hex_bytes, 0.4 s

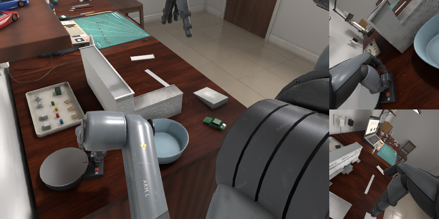R 44 276 705, 0 100 0, -52 0 86, 96, tips 17 -13 122, 29 106 124, 6 107 125, -18 107 121. L -173 509 399, -14 99 -3, 48 4 -87, 5, tips 14 -32 122, 25 -61 123, 6 -45 64, -14 -43 57. Camera 540, 1 66 75, 100 -2 0

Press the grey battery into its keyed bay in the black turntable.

7FE8008008008008010008008008008008008008008008008008008007EF800778800800801FFF800800800800800800800800800800800800
